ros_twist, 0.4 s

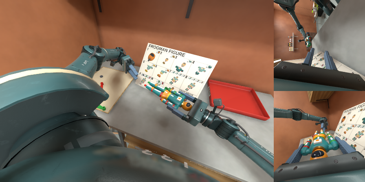R 438 174 156, -11 99 5, 99 11 1, 102. L 437 447 152, -11 -94 -33, 15 31 -94, 34. Base. Head 47 44. Camera 86 60 526, 49 53 -69, 73 -68 0

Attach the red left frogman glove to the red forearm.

right_twist: {linear: {x: 0.000, y: 0.000, z: 0.000}, angular: {x: 0.00, y: 0.00, z: 0.00}}
right_gripper: {position: 0.092}
left_twist: {linear: {x: -0.164, y: 0.233, z: -0.044}, angular: {x: 0.87, y: -0.40, z: -0.18}}
left_gripper: {position: 0.034}
cmd_vel: {linear: {x: 0.000, y: 0.000}, angular: {z: 0.000}}
head: {pan: 0.00, tilt: 0.00}
